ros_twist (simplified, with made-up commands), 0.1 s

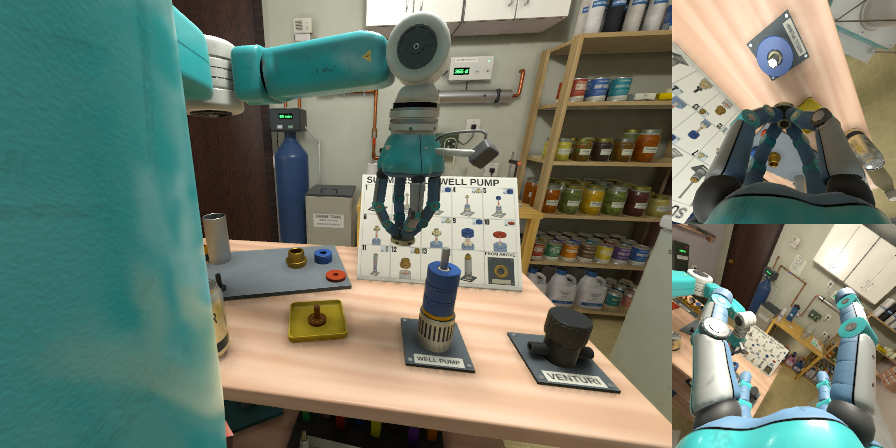R 370 14 598, 31 95 -7, 91 -32 -25, 126, tips 0 -73 123, 72 0 123, 0 72 123, -72 0 123. L 395 354 175, 0 0 -100, -45 -90 0, 10, tips 0 12 123, 11 0 123, 0 -12 124, -12 0 123. Base. Head 60 19. Camera 124 80 309, 48 82 -33, 86 -51 0

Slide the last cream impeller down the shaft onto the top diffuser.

right_twist: {linear: {x: 0.000, y: 0.000, z: 0.000}, angular: {x: 0.00, y: 0.00, z: 0.00}}
right_gripper: {position: 0.126}
right_thumb: {thumb_x: 0.000, thumb_y: 0.000, thumb_z: 0.000}
right_index: {index_x: 0.000, index_y: 0.000, index_z: 0.000}
right_middle: {middle_x: 0.000, middle_y: 0.000, middle_z: 0.000}
right_ring: {ring_x: 0.000, ring_y: 0.000, ring_z: 0.000}
left_twist: {linear: {x: 0.055, y: -0.075, z: 0.043}, angular: {x: 0.00, y: 0.00, z: 0.00}}
left_gripper: {position: 0.000}
left_thumb: {thumb_x: 0.000, thumb_y: 0.000, thumb_z: 0.000}
left_index: {index_x: 0.000, index_y: 0.000, index_z: 0.000}
left_middle: {middle_x: 0.000, middle_y: 0.000, middle_z: 0.000}
left_ring: {ring_x: 0.000, ring_y: 0.000, ring_z: 0.000}
cmd_vel: {linear: {x: 0.000, y: 0.000}, angular: {z: 0.00}}
head: {pan: 0.00, tilt: 0.00}
